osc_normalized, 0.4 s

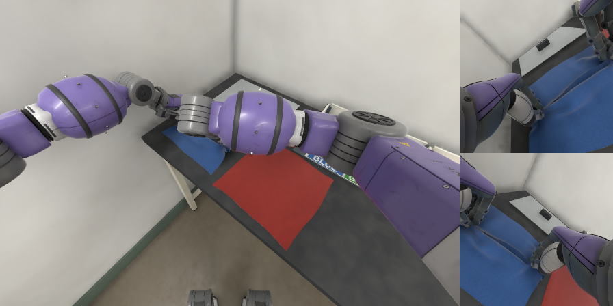R 519 19 41, 0 0 -100, 85 -53 1, 0, tips 16 43 123, 21 52 126, 5 50 124, -13 47 122. L 626 154 16, 2 -2 -100, -78 62 -2, 0, tips 17 -34 124, 21 -49 125, 4 -47 125, -13 -47 122. Base. Head 0 54. Camera 169 0 468, 58 0 -81, 0 -100 0

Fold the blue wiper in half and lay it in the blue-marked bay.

[-0.002, 0.000, 0.008, 0.000, 0.000, 0.000, 1.00, 0.000, 0.000, 0.000, 0.000, 0.000, 0.000, 0.000, 0.000, 0.000, 0.000, 0.000, 0.000, 0.000, -0.001, 0.012, 0.000, 0.000, 0.000, 1.00, 0.003, -0.019, -0.005, -0.002, 0.009, -0.005, 0.001, 0.008, -0.002, 0.000, 0.000, 0.000, 0.000, 0.000, 0.000, 0.000, 0.000]
